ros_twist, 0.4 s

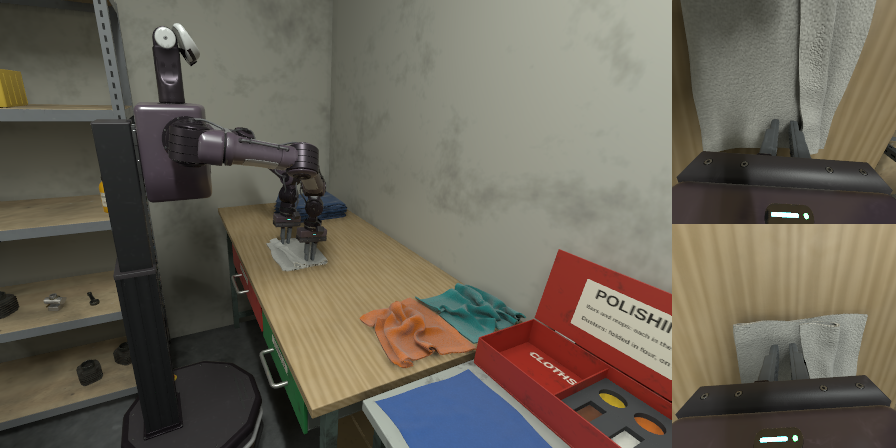R 482 -40 842, -9 0 -100, -100 0 9, 14. L 449 154 842, -9 0 -100, -100 1 9, 14. Base. Camera -4 -1195 1441, 43 83 -34, 89 -45 3

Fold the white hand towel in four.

right_twist: {linear: {x: 0.001, y: -0.001, z: -0.004}, angular: {x: 0.00, y: 0.02, z: 0.00}}
right_gripper: {position: 0.014}
left_twist: {linear: {x: 0.000, y: -0.002, z: -0.003}, angular: {x: 0.00, y: 0.03, z: 0.00}}
left_gripper: {position: 0.014}
cmd_vel: {linear: {x: 0.000, y: 0.000}, angular: {z: 0.000}}
